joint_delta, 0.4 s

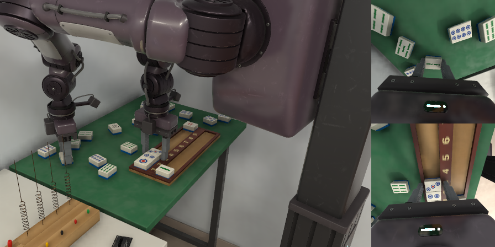R joints 89 8 -114 102 -67 -6 83, 363 12 29, 0 0 -100, -98 -17 0, 53. L joints 95 26 -127 80 -57 10 31, 535 183 20, 0 0 -100, -91 41 0, 39. Torso joints 742. Base. Camera -237 686 568, 53 -72 -44, -78 -62 6

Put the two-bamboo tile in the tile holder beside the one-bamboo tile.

R510504511511489507508499 L516508507516486503503491 B500500500
